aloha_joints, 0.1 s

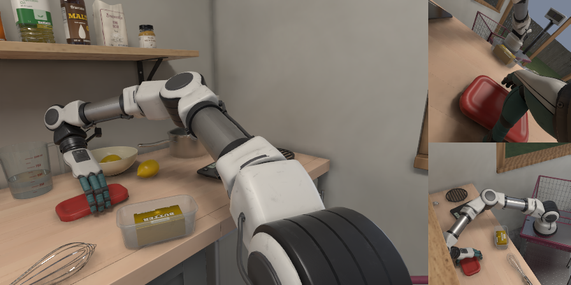R joints -111 -67 -114 67 -37 111 -143, 711 -488 932, -2 2 -100, -71 71 3, 96, tips 15 -21 118, 21 115 119, 4 115 121, -12 116 116. Camera 364 114 1239, 4 -97 -26, -100 -4 -3
[-1.929, -1.172, -1.987, 1.170, -0.643, 1.934, -2.503, 1.00, 0.015, -0.021, 0.118, 0.021, 0.115, 0.119, 0.004, 0.115, 0.121, -0.012, 0.116, 0.116]

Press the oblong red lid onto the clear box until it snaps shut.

[-1.929, -1.171, -1.987, 1.170, -0.642, 1.935, -2.503, 1.00, 0.015, -0.010, 0.124, 0.021, 0.102, 0.125, 0.004, 0.103, 0.126, -0.012, 0.104, 0.121]
